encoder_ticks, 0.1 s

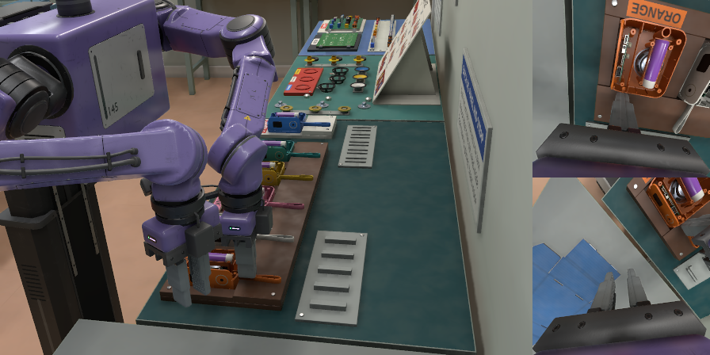R joints 146 84 28 125 61 99 -145, 392 -349 117, 0 0 -100, 45 89 0, 24. L joints 91 -19 71 63 -55 -87 111, 414 -190 45, 0 -1 -100, -10 100 -1, 0. Torso joints 733. Base. Camera 723 -953 618, -29 85 -44, 95 30 -6
3707,3003,2368,3474,2737,3170,397,24,3081,1829,2858,2761,1427,1060,3312,0,733,0,0,2048

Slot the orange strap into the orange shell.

3704,2995,2369,3468,2745,3164,397,24,3082,1824,2855,2755,1429,1057,3310,0,732,0,0,2048
